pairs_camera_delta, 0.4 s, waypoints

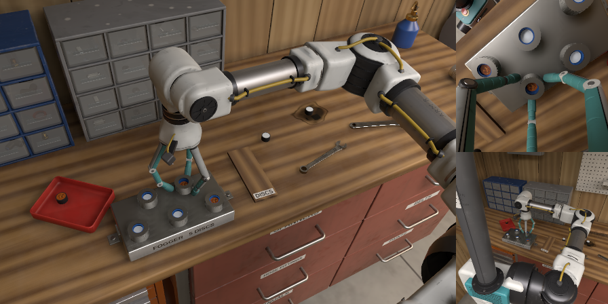R -99 72 860, -4 69 72, -77 -48 42, 46, tips 0 -29 200, 25 15 199, -25 15 199. Camera 725, 4 -69 -72

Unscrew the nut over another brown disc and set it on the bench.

position x=+0 y=+0 z=-1 rotation rx=-1.7 ry=+26.8 rz=+27.8 grip=-10 thumb thumb_x=+0 thumb_y=+6 thumb_z=+0 index index_x=-4 index_y=-3 index_z=+0 middle middle_x=+4 middle_y=-2 middle_z=+0
